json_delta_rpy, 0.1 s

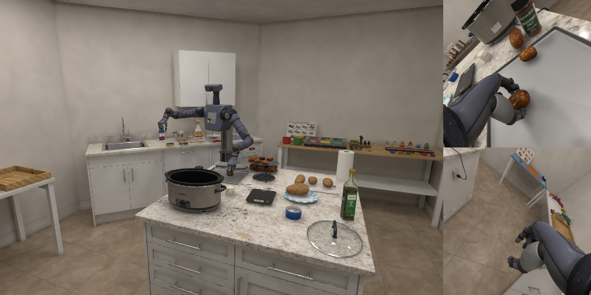R 520 -290 288, 0 -1 -100, 97 26 0, 22, tips 15 21 124, 15 73 126, 7 43 74, -10 40 66, -21 39 59. L 460 592 26, 0 -1 -100, -90 -43 0, 34, tips 15 -23 124, 24 -72 125, 6 -72 125, -10 -40 63, -21 -40 57. Base. Camera 1956 1990 715, -69 -69 -22, -71 71 0

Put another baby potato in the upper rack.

{"left": {"position": {"x": 0.0, "y": 0.1, "z": 5.9}, "grip": 0.19, "thumb": {"thumb_x": 0.1, "thumb_y": -0.1, "thumb_z": -1.0}, "little": {"little_x": 0.0, "little_y": -1.0, "little_z": -0.8}}}
